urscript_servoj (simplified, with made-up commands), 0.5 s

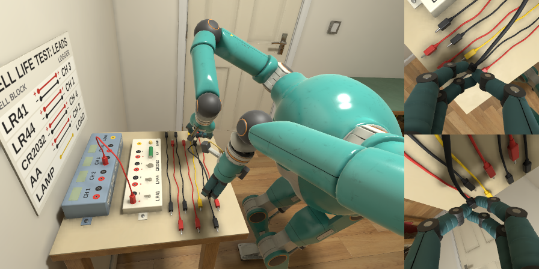R joints 147 43 -110 114 -69 96 -55, 409 -149 60, -4 -59 -80, 81 -49 32, 0, tips 0 -8 144, 12 12 147, -12 -2 143. L joints 144 86 -103 138 -85 62 -50, 419 154 80, 22 -20 -96, -65 -76 1, 0, tips 0 9 144, 12 -12 147, -12 1 143. Torso joints 323. Base. Camera 553 550 526, -18 -82 -55, -98 16 8
right: servoj([2.5596, 0.7515, -1.9261, 1.9813, -1.2040, 1.6671, -0.9534])
right: rq_move(255)
right: set_thumb([0.000, -0.008, 0.144])
right: set_index([0.012, 0.012, 0.147])
right: set_middle([-0.012, -0.002, 0.143])
left: servoj([2.5066, 1.5062, -1.7908, 2.4112, -1.4804, 1.0776, -0.8733])
left: rq_move(255)
left: set_thumb([0.000, 0.009, 0.144])
left: set_index([0.012, -0.012, 0.147])
left: set_middle([-0.012, 0.001, 0.143])
set_torso([0.323])
set_base([0.000, 0.000, 0.0000])

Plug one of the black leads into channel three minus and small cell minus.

right: servoj([2.5735, 1.0418, -1.8167, 1.9539, -1.2874, 1.4479, -0.9743])
right: set_thumb([0.000, 0.000, 0.140])
right: set_index([0.012, -0.004, 0.140])
right: set_middle([-0.012, -0.004, 0.141])
left: servoj([2.5492, 1.4384, -1.7785, 2.4131, -1.6847, 1.0520, -0.3096])
left: set_thumb([0.000, -0.002, 0.140])
left: set_index([0.012, 0.004, 0.140])
left: set_middle([-0.012, 0.004, 0.142])
